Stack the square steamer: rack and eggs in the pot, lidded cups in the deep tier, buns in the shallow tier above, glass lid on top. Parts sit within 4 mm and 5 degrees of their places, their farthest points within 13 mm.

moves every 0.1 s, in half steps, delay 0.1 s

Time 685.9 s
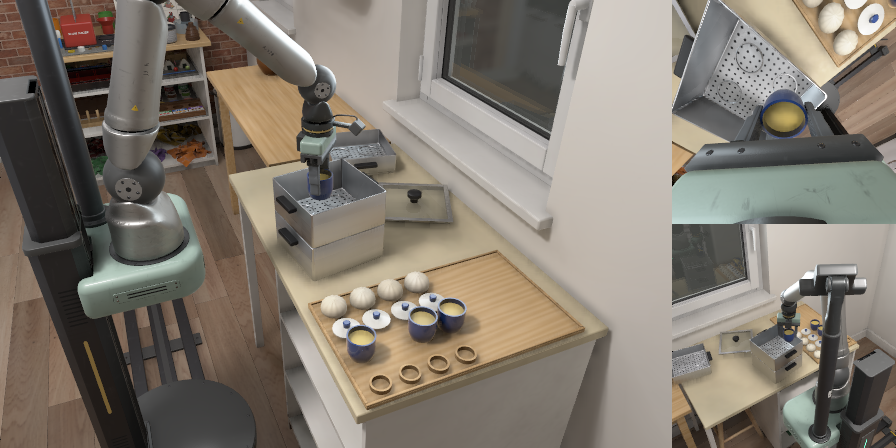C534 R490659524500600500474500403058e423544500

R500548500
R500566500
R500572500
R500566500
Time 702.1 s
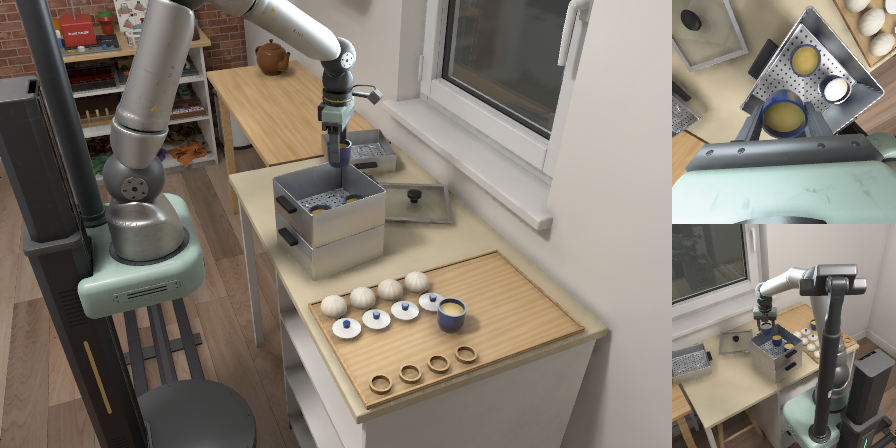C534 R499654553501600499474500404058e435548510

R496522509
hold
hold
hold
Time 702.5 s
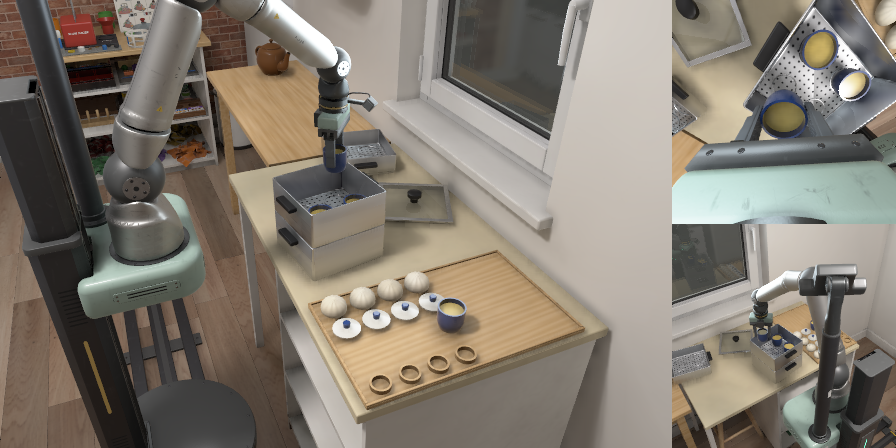C534 R498659557500600500474500404058e437550512

R501522498
R500546500
R502564501
R500572500
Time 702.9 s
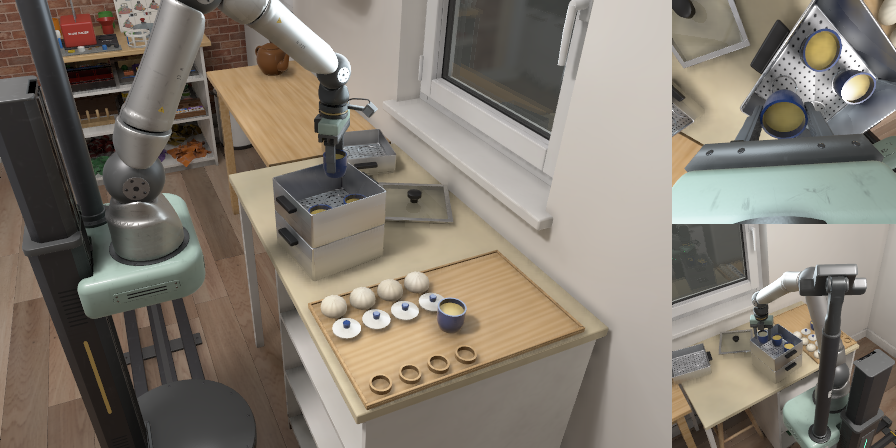C534 R498666557500600500474500404058e441552514

R500566500
R500554500
R498540499
R498526499
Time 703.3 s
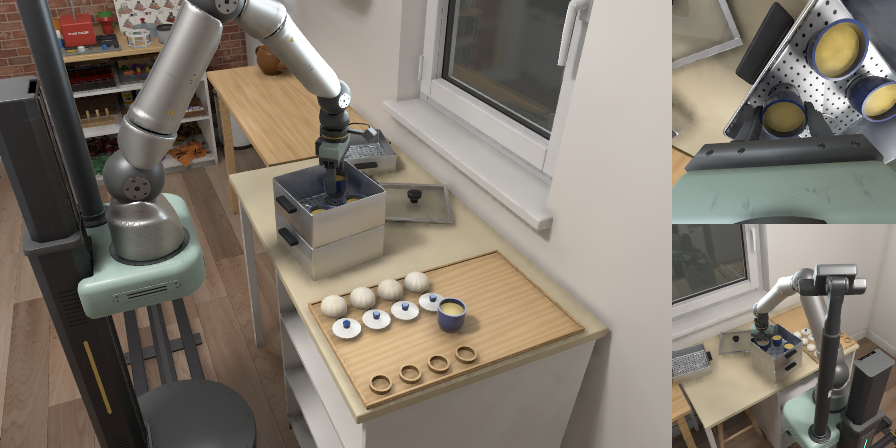C534 R498679557500600500474500404058e447556517

R500512500
hold
hold
R500500500500500500515
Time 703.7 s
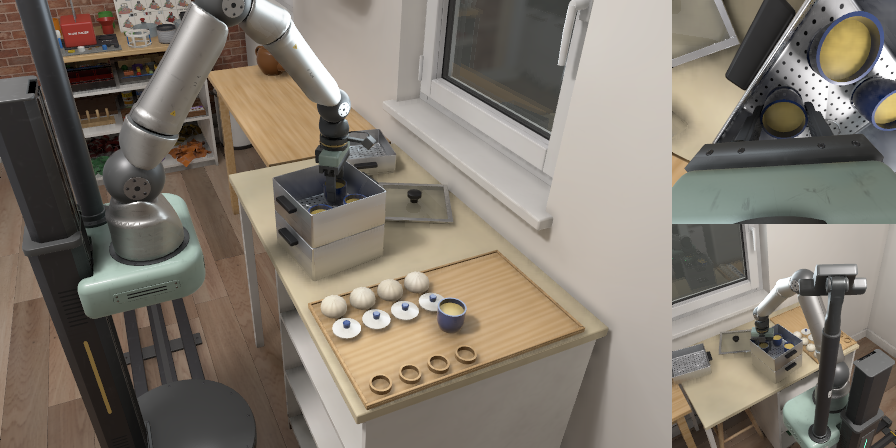C534 R498682556500600500474500404058e449557518

hold
hold
hold
R500496500
R500474500
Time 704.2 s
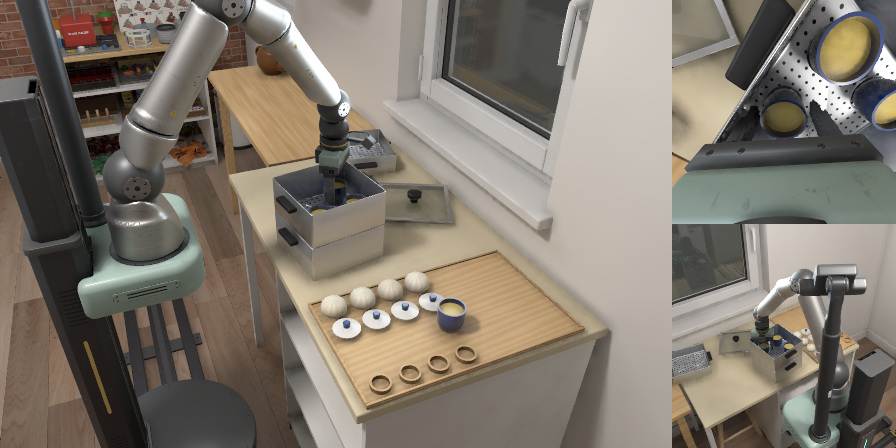C534 R498682556500600500474500404073e449557518

R502448496
R509428487
R521418472
R533426452500502500500
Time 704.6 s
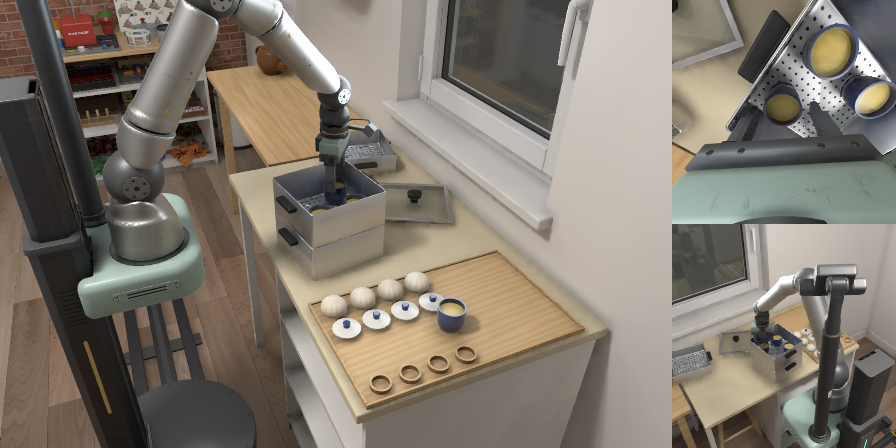C534 R499670554501600500474500403073e441552513

R544444435500504500500
R552468423
R555484418500504500500
R555496416
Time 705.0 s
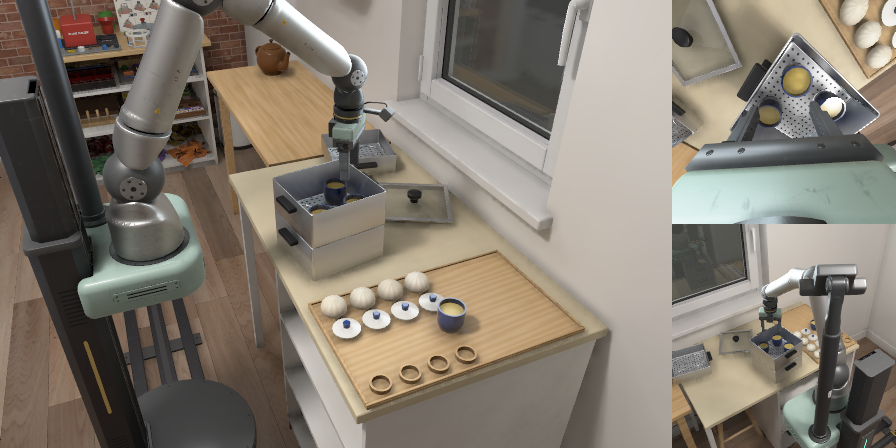C534 R509659540501600500472500404073e441551507

R557504417500504500500e533514470
R557512417e538518468
R555518416498504499500
R555520418498504499500
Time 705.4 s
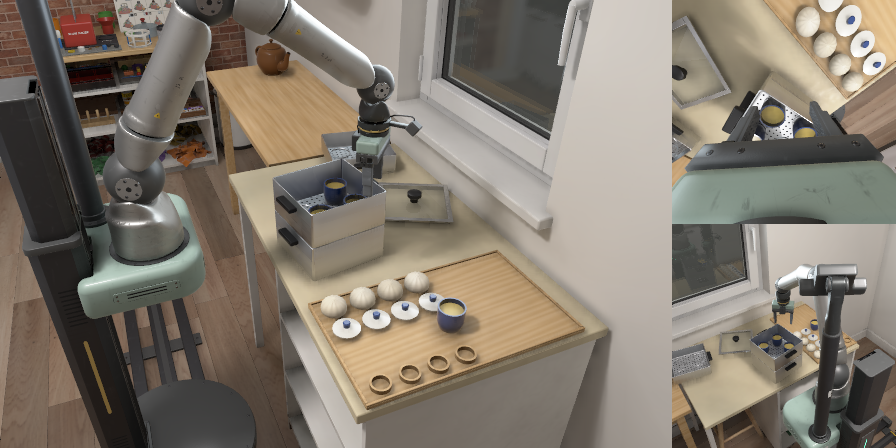C534 R522660521500600500469500405073e449554500

R556520419500504500500
R557522417
R555524418500502500500
R554526419500504500500
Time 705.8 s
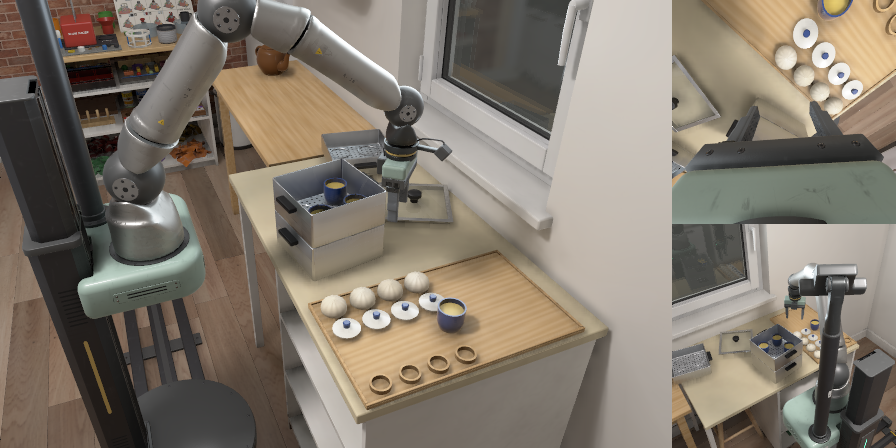C534 R535665502500600500467500406073e458561494

R554528419
R553534421498504499500
R554540424498504499500
R550548427500504500500
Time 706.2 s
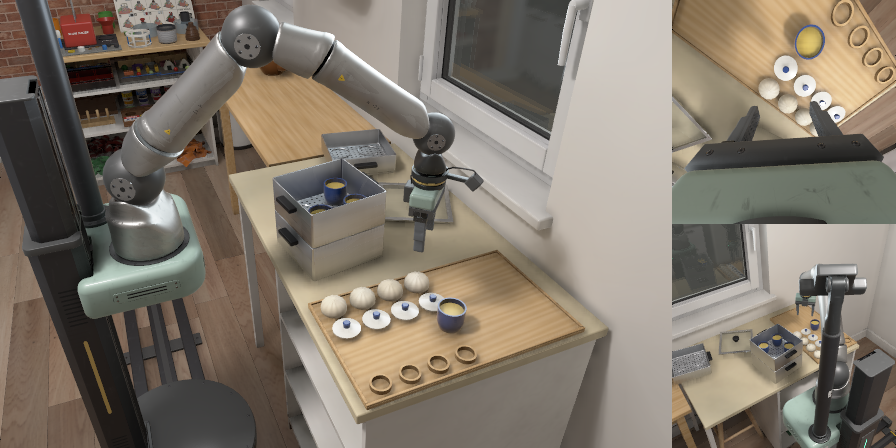C534 R547672485500600500464500407073e469571487

R546556431
R538564443499502497500
R530568459499502497500
R517560475500502500500
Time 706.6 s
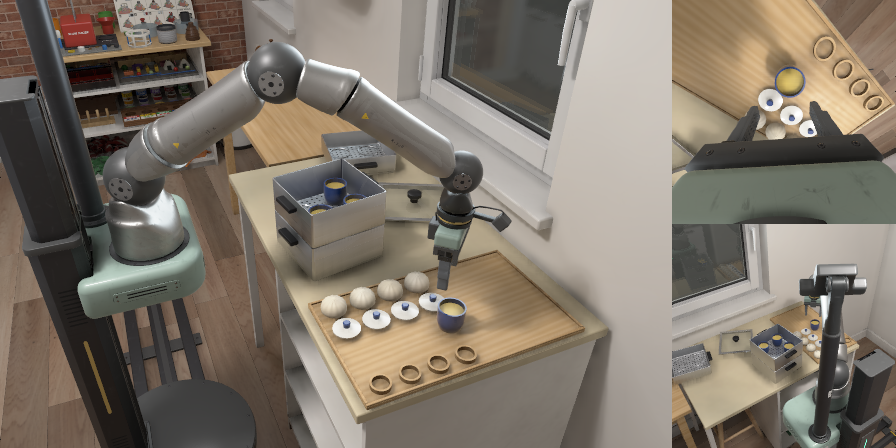C534 R556685471500600500462500408073e478584480

R507546490
R503524499
R502506501
R500500500
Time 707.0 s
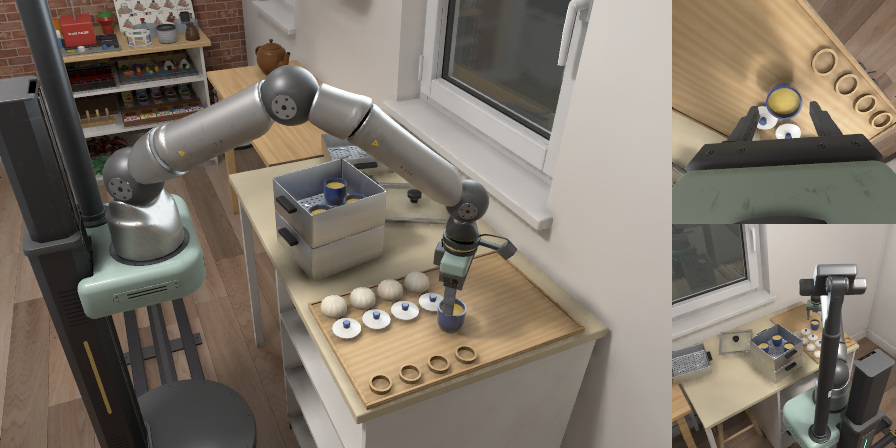C534 R558693469500600500461500408073e481589479

hold
R500504500
R500526500
R498550499e512524490
R500554500
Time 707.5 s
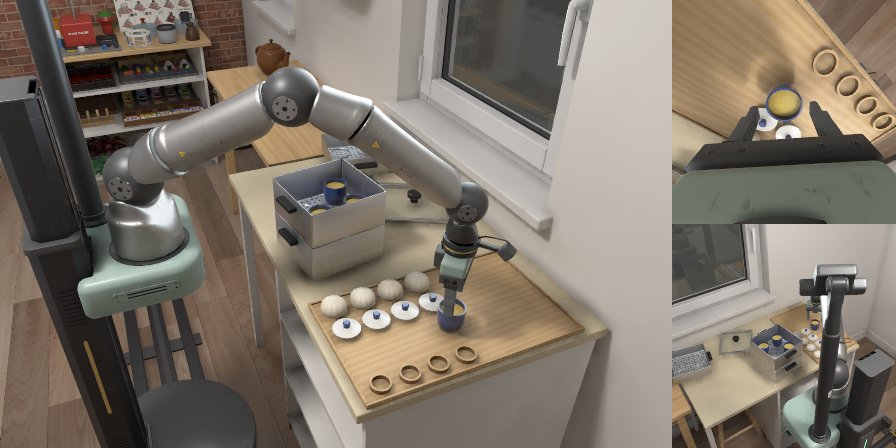C534 R558697469500600500461500408073e482592478

R501544498
R500524500
R498508499
hold
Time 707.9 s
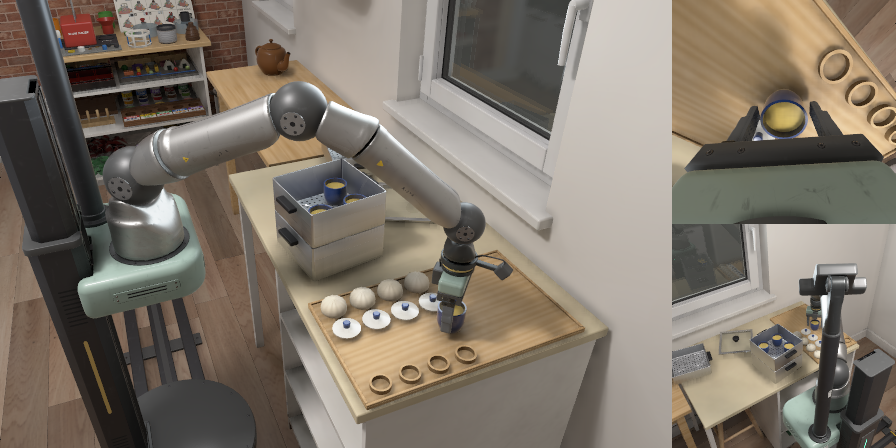C534 R558705468500600500461500408073e484595478

hold
R500498500500500500480
hold
hold
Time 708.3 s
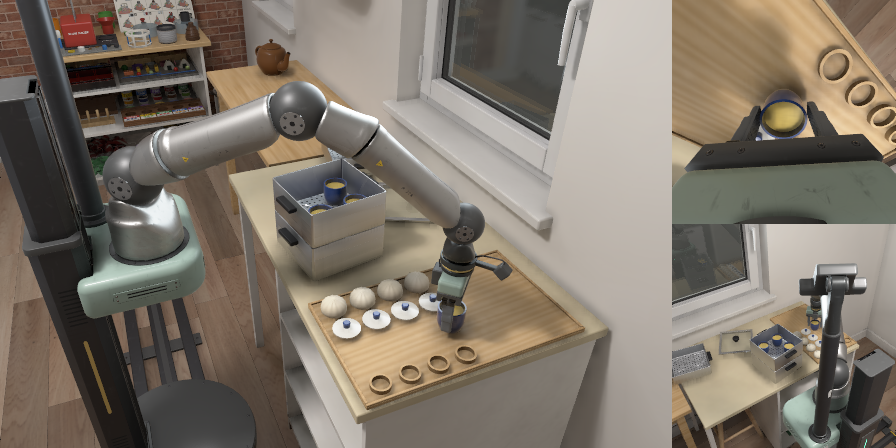C534 R558705468500600500461500408058e484595478

hold
R500488500
R500466500500500500494
R496438504
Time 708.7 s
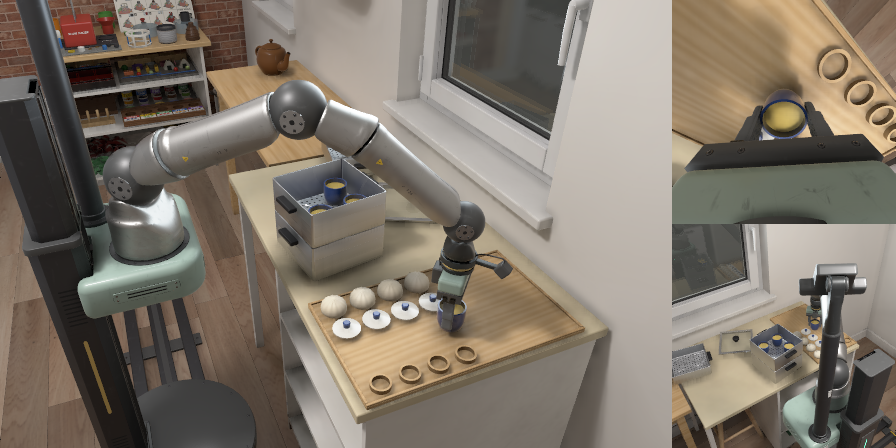C534 R558702468500600500461500408058e483593478

R487416512
R474406525
R463410538500498500500
R452420547500496500500
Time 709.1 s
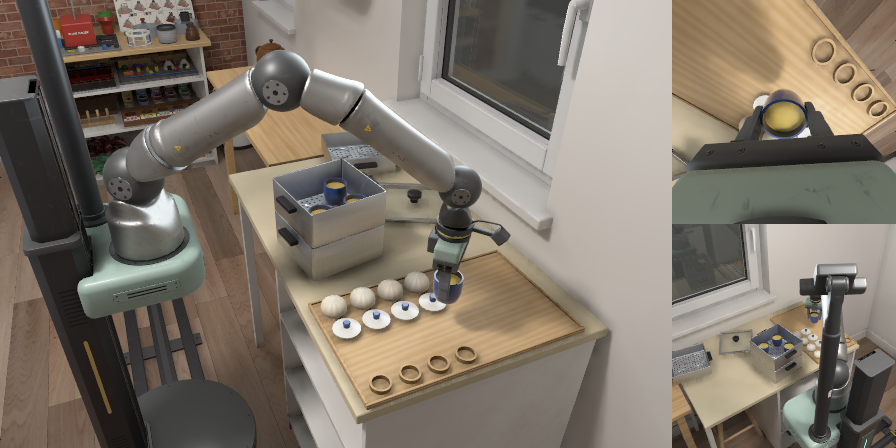C534 R552683474500600500462500408058e474578482

R444428555
R437438558500496500500
R434448565
R431454566499496502500
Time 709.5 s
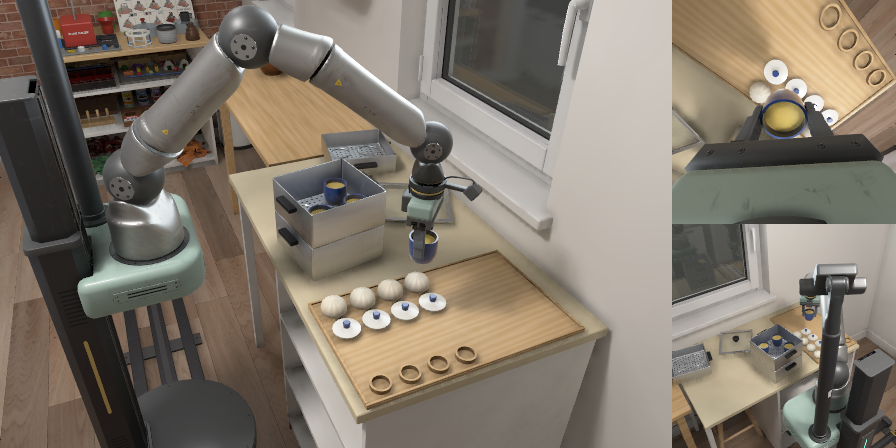C534 R541670485501600500464500407058e464566487

R430460568
R428464569502496501500
R427468571502496501500
R427470571
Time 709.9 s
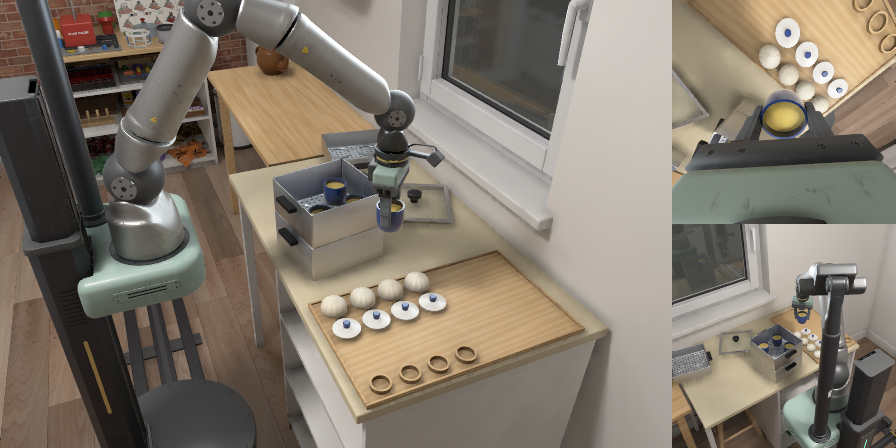C534 R525661500501600500467500406058e450555493

R426472572499496502500
R427472571
R427472571500496500500
R427474571
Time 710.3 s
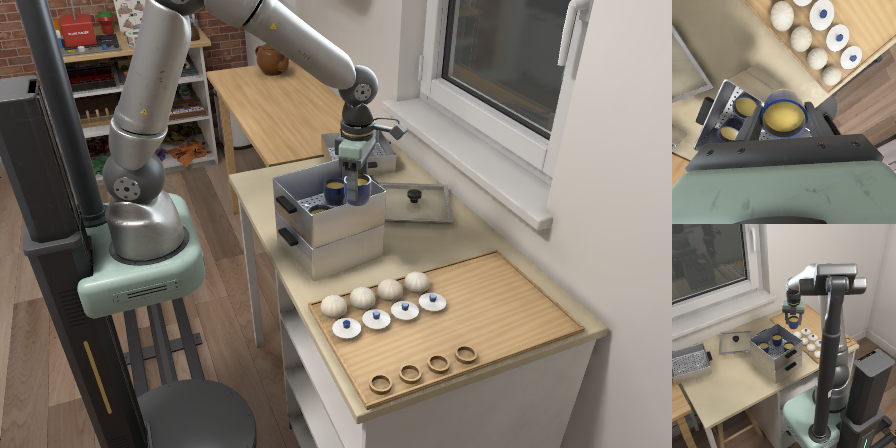C534 R506654518501600499470500405058e432546500

R427476571502498501500
R426480572501496503500
R424486572
R428500569500496500500
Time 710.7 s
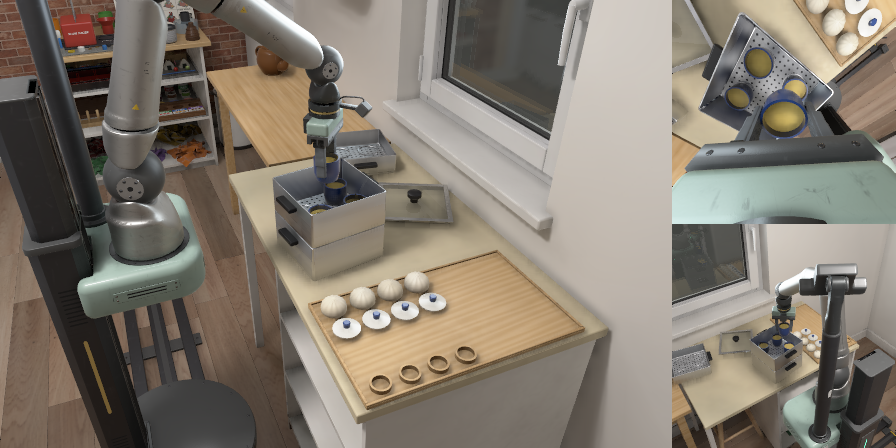C534 R489650533500600500472500404058e420543502

R435518564
R451532549
R470540528
R488534510502498501500
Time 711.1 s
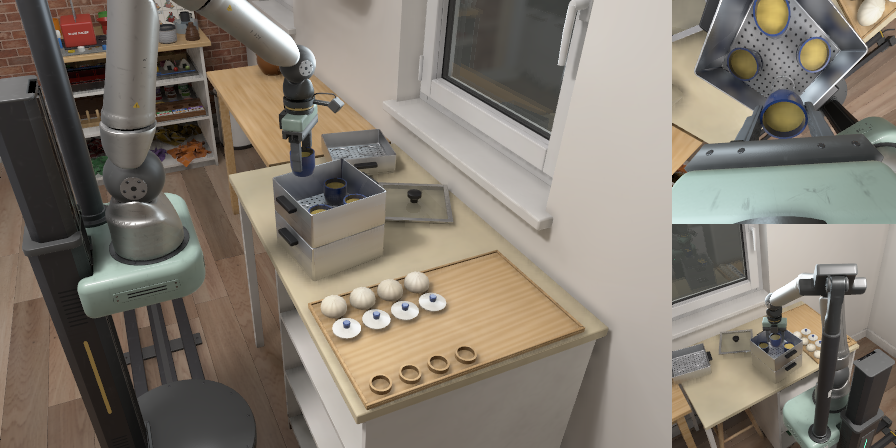C534 R478657544500600499473500404058e418543504

hold
R500502500500500500500
R500498500
hold
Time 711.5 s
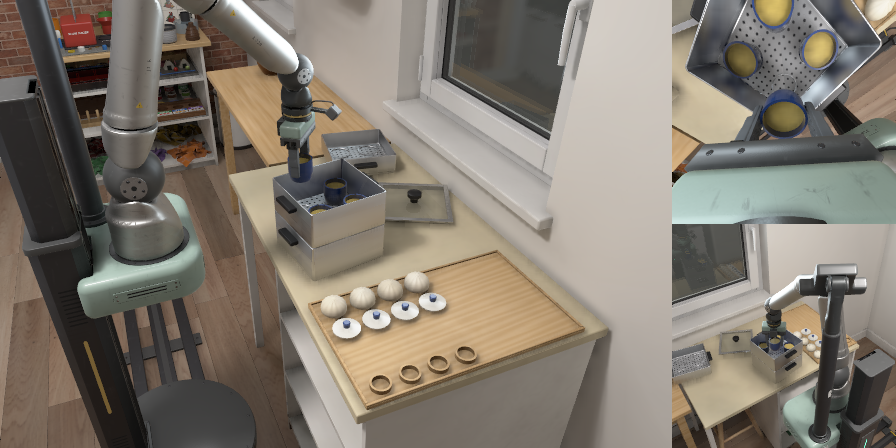C534 R477659544500600500474500404058e419543505

R500510500
R500534500
R500556500
R500570500e555518512
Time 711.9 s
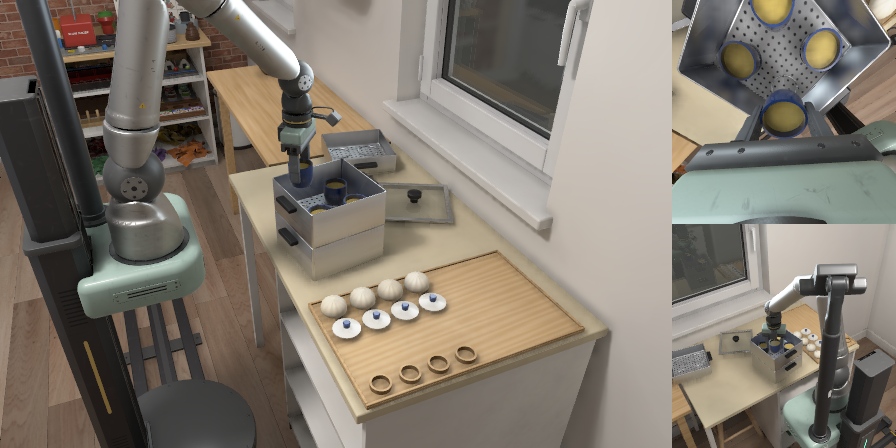C534 R477666544500600500474500404058e425544507

R500570500e556520513
R500560500e547520514
R500544500e536516513
R500532500
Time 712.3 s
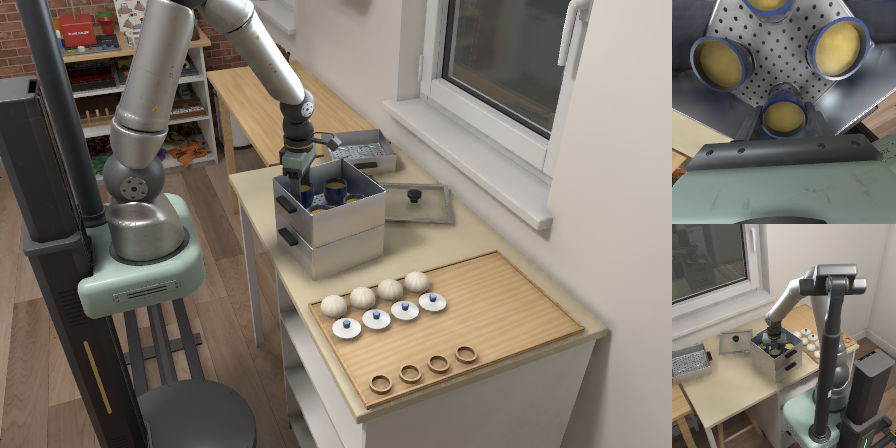C534 R477680544500600500474500404058e436549510

R498520499
R498508499
hold
hold
R500500500500500500514
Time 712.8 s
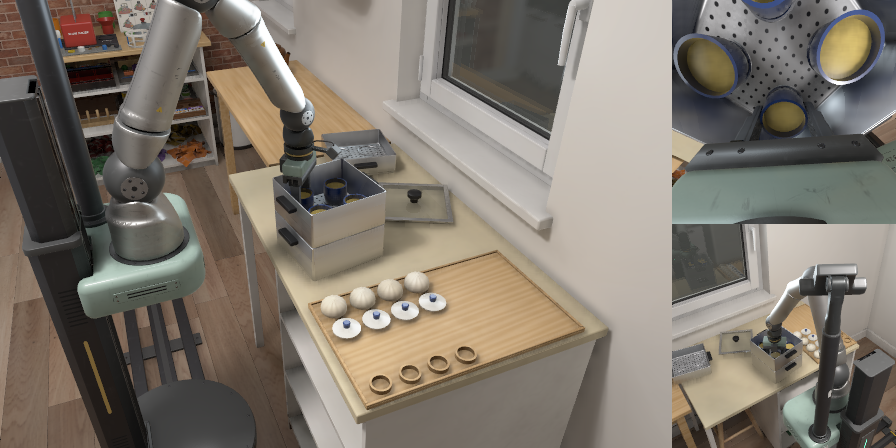C534 R477682544500600500474500404058e438550511

hold
hold
hold
R500486500
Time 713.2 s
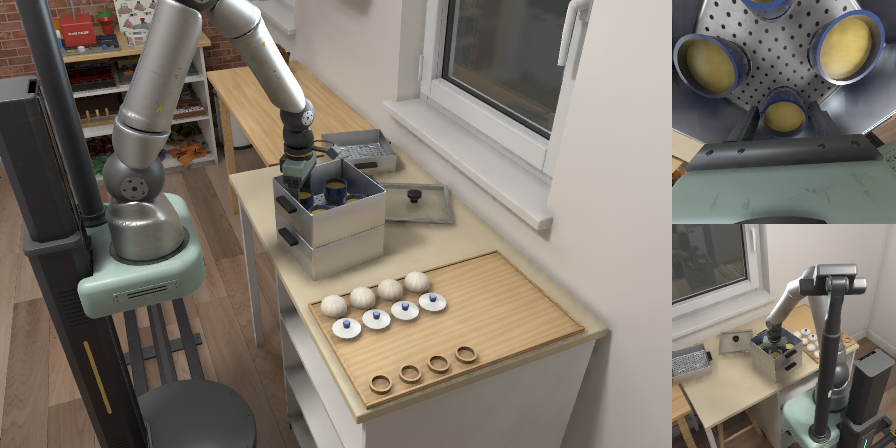C534 R477682544500600500474500404072e438550511

R501460498
R506432492
R515414483
R530414468500498500500
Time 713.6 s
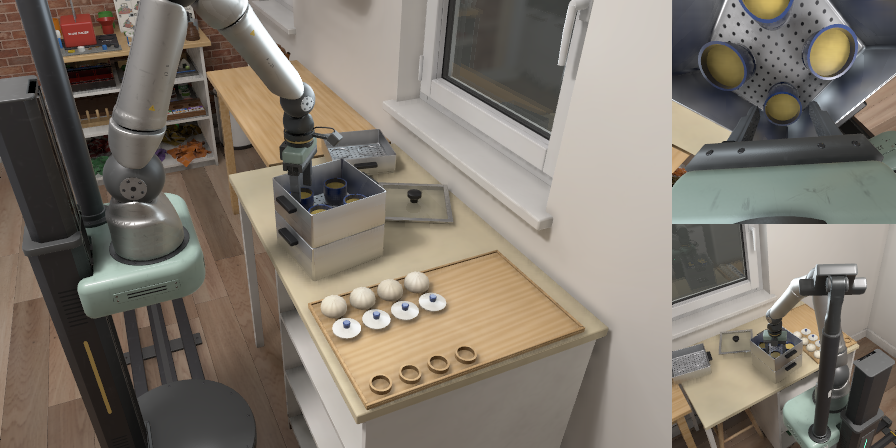C534 R479669542500600500474500404072e427545506

R543428450
R555448434500498500500
R564466425500496500500
R568484422500496500500
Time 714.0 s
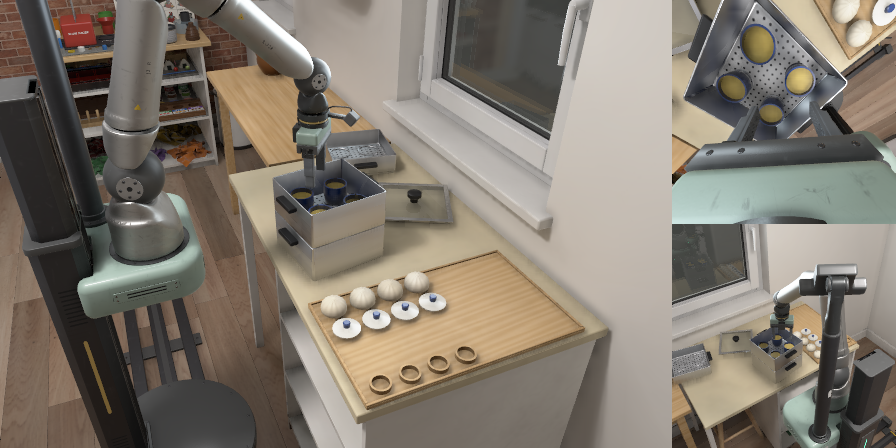C534 R491656529500600500476500403072e423544501

R569498420498496499500
R569506420498496499500
R569510420500496500500
R569514420500496500500
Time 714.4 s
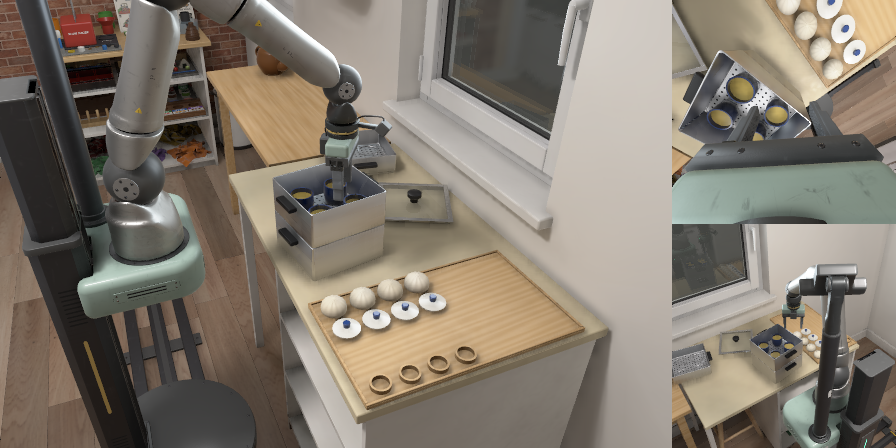C534 R506657511500600500479500402072e433547497

R567518419
R566524421498496499500
R564534425e560534465
R562546430500496500500
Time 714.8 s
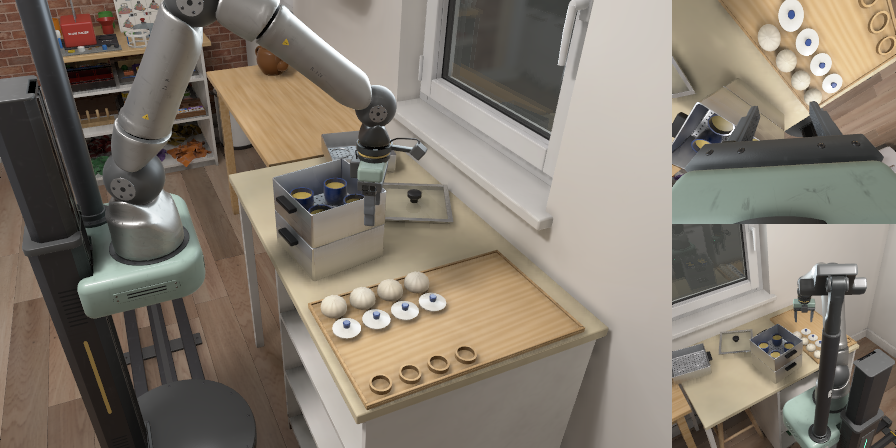C534 R519661496500600500482500402072e443551493

R556558432
R549570442499496497500
R541582453499496497500
R530590466
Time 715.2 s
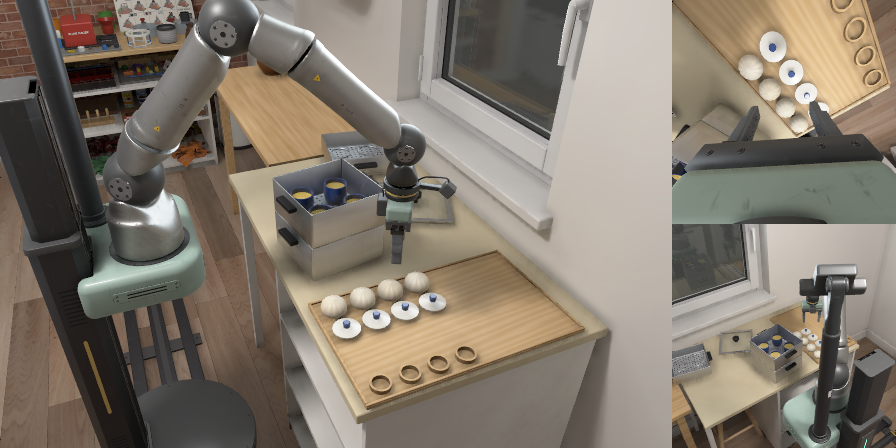C534 R532677481500600500485500401072e461564484

R520592479500498500500
R511580487
R505562494
R501538498499498497500
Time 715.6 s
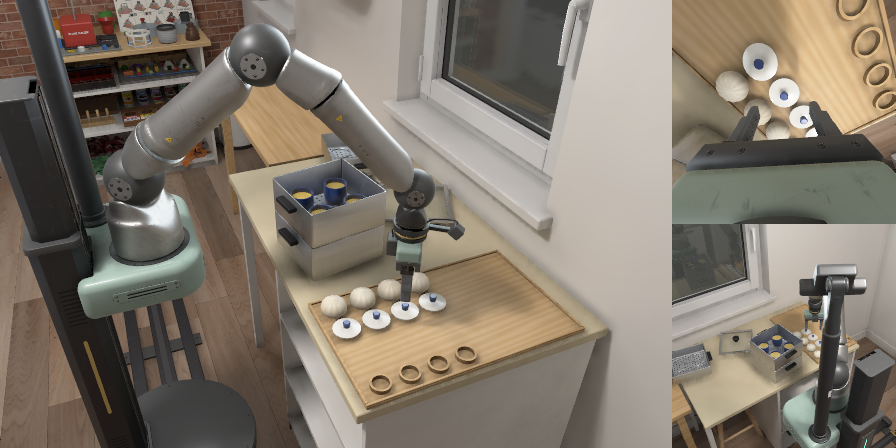C534 R535695478500600500486500401072e470574481

R500516500
R500502500500500500500
hold
hold
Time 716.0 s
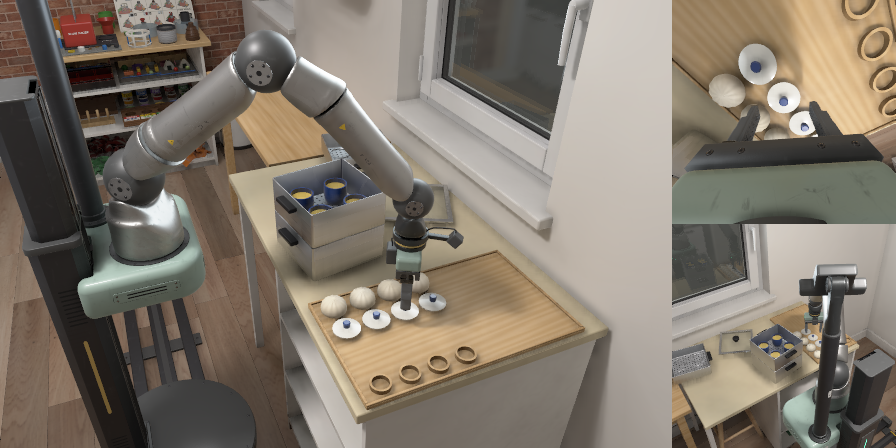C534 R535697478500600500486500401072e471575481

R500500500500500500460
hold
hold
hold
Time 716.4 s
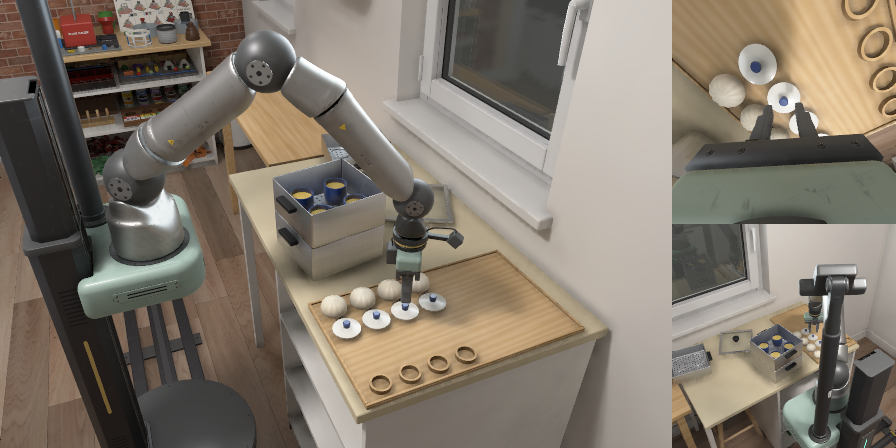C534 R535697478500600500486500401032e471575481

R499510502
R499530502
R500542500
R501538498
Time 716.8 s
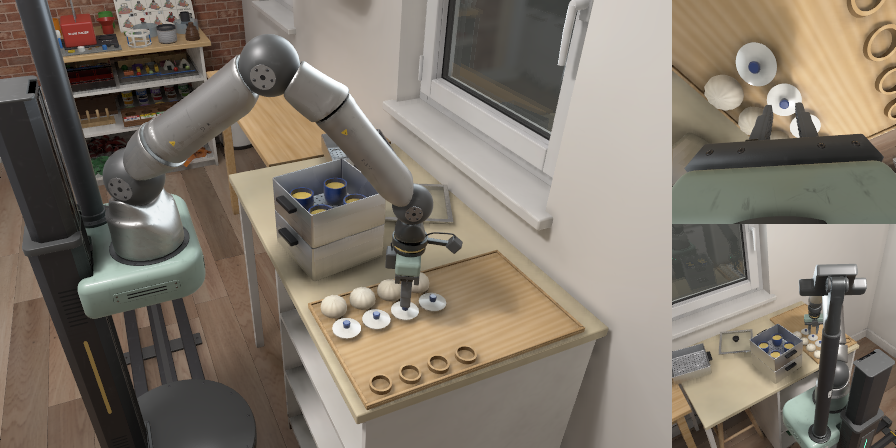C534 R535703478500600500486500401032e474578481

R500526500
hold
hold
hold
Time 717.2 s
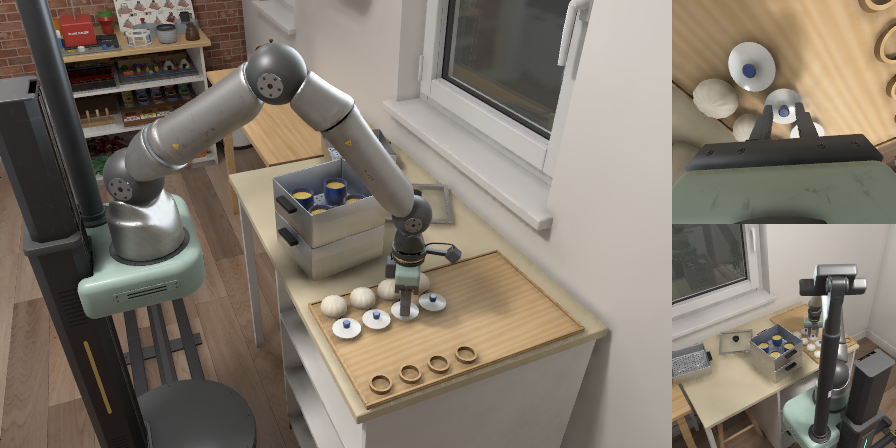C534 R535706478500600500486500401032e475580481

R500500500500500500478
hold
hold
hold
R500488500
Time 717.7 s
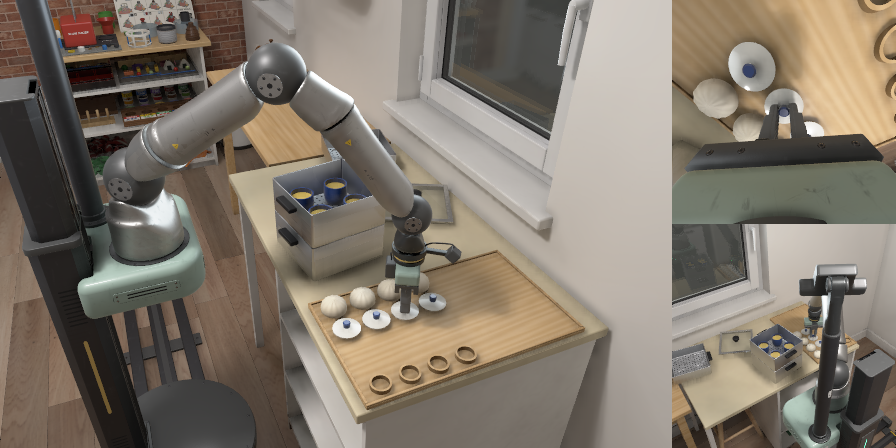C534 R535706478500600500486500401015e475580481

R500468500
R496444503
R495422506
R487410513499496502500
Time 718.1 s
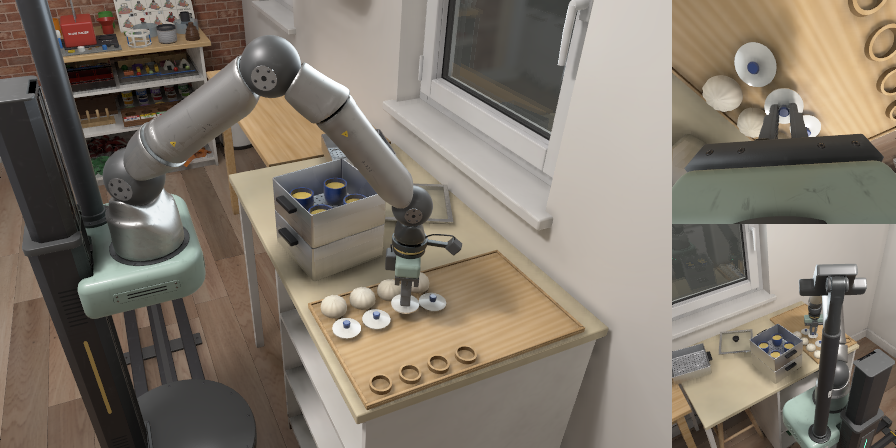C534 R535697478500600500486500401015e469573482

R478408522499490502500
R470414534500486500500
R461420543502486501500
R453430550502486501500
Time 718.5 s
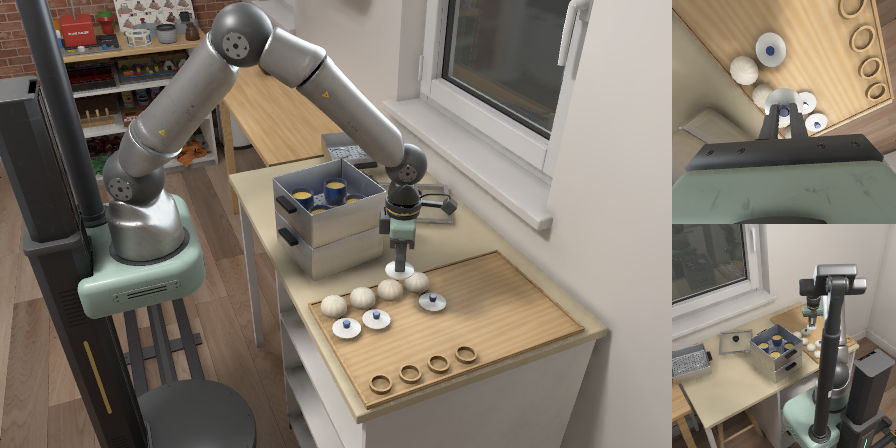C534 R529677484501600500494500400015e457560486

R446440554500486500500
R441448560499484502500
R439456564499484502500
R437462567500486500500
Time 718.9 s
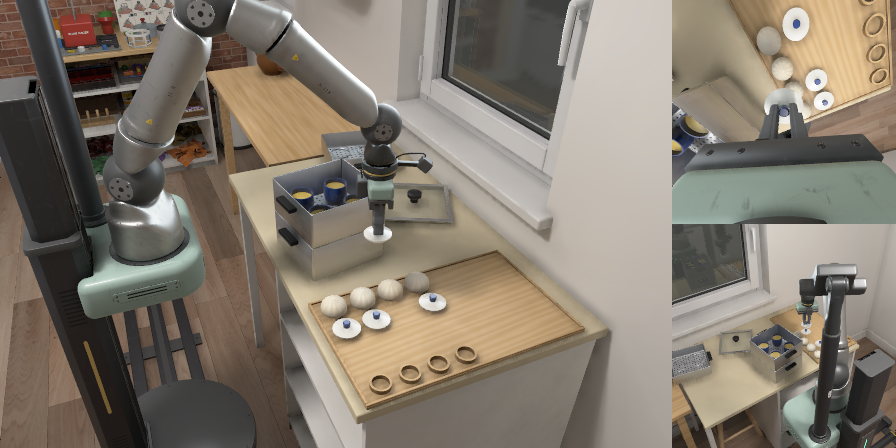C534 R517664497500600500506500400015e442551492

R436464566500486500500
R436466566502486501500
R435470568502486501500
R436480566499486502500
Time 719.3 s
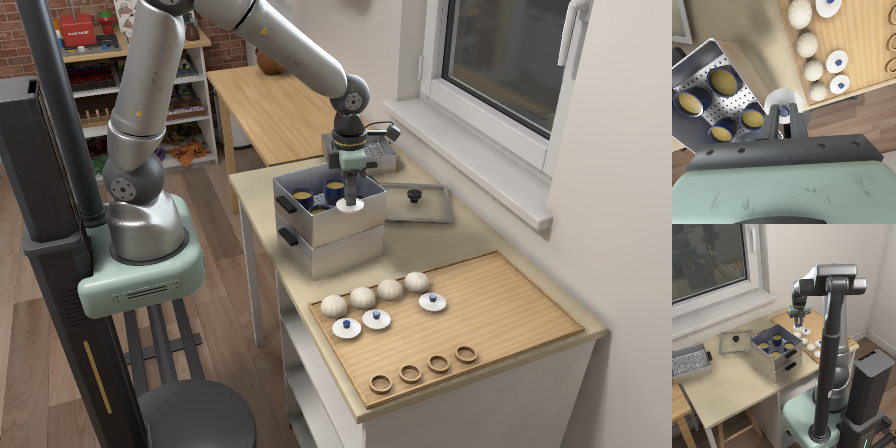C534 R502656511501600500517500401015e428545497

R439496564499488502500
R453514550502490501500
R472528529
R489528513
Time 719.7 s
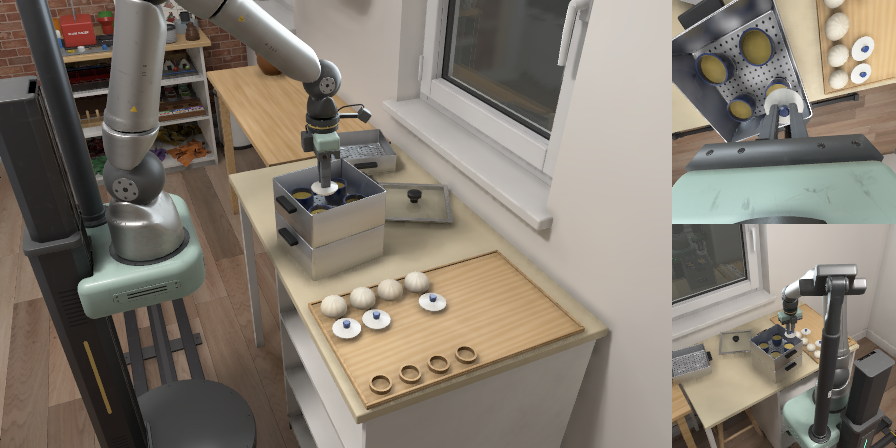C534 R491657523500600500525500403015e423544499

hold
hold
R500500500
hold
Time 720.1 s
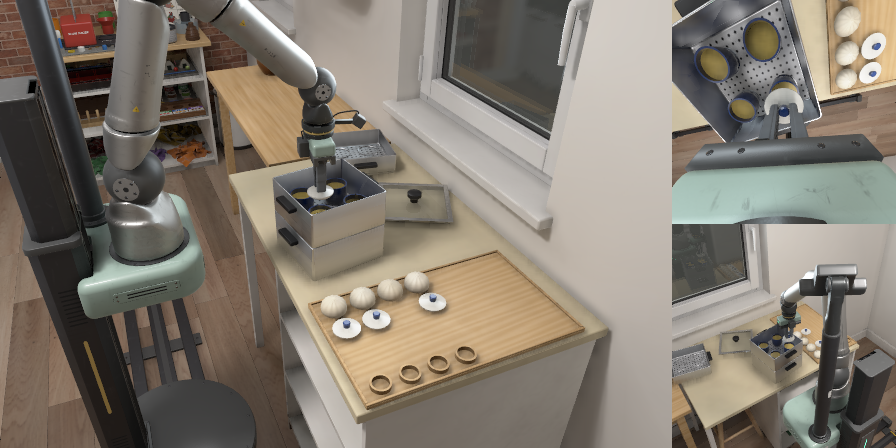C534 R490660524500600500525500403015e424544499

hold
R500518500
R500538500
R500546500e536510496
R500542500e534510495
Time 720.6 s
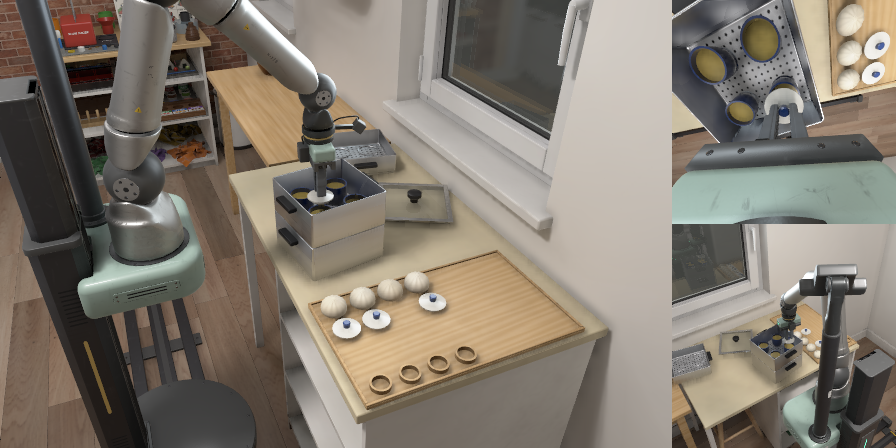C534 R490664524500600500525500403015e427545499

R500534500
R499524502
R500512500
hold
